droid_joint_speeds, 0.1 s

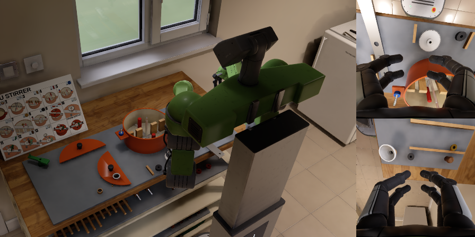R joints 23 -7 89 34 112 157 83, 490 -367 203, 0 0 -100, 99 11 0, 18, tips 18 -17 147, 18 17 146, -18 20 147, -18 -19 147. L joints -36 -13 67 64 105 165 56, 410 -40 135, 0 0 -100, -9 100 0, 48, tips 18 32 131, 18 -32 131, -18 -32 131, -18 32 130. Torso joints 740. Base. Camera -630 788 1367, 60 -47 -65, -57 -82 7

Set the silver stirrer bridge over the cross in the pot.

[0.04, 0.05, -0.06, -0.01, 0.04, -0.02, -0.01, 0.85, 0.000, 0.000, 0.000, 0.000, 0.000, 0.000, 0.000, 0.000, 0.000, 0.000, 0.000, 0.000, -0.03, 0.06, -0.03, -0.04, -0.01, 0.00, 0.03, 0.62, 0.000, 0.000, 0.000, 0.000, 0.000, 0.000, 0.000, 0.000, 0.000, 0.000, 0.000, 0.000, 0.000, 0.006, -0.114, 0.00]
